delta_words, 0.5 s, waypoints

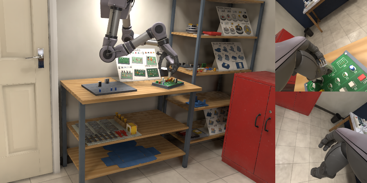R 178 281 1499, -21 98 -5, 98 21 -1, 60, tips 15 9 125, 24 84 126, 5 84 125, -14 85 122, -36 84 110. L 296 443 2195, 1 100 0, -68 0 73, 12, tips 15 -34 124, 22 -61 125, 5 -61 125, -12 -42 56, -28 -39 51. Base. Camera 564, 2 27 96, 100 -6 0

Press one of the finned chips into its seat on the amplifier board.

R away 1 tipaway 0 open 1t500500500i500500500m500499500r500501500l500500500 L right 20 down 12 near 3 tipnear 2 ccw 4 tipright 1 close 12t503474489i499515495m500513494r500500501l500500501
